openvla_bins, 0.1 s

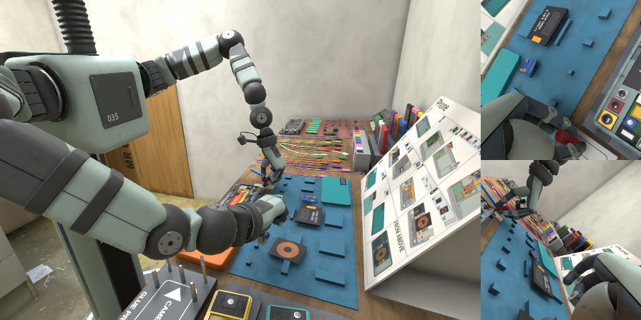R 73 138 504, 39 64 66, 55 -74 39, 28, tips 13 11 91, 13 68 92, 6 37 62, -8 34 55. L 86 66 768, -26 81 52, -79 -49 37, 5, tips 13 -29 104, 20 -47 106, 5 -46 105, -9 -36 47. Base. Camera 381, -6 -92 -38

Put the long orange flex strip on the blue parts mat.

128 128 128 128 128 128 91 128 128 128 128 128 128 128 128 128 128 128 128 127 124 127 125 131 121 0 128 128 128 128 128 128 128 128 128 128 128 128 128 128 128
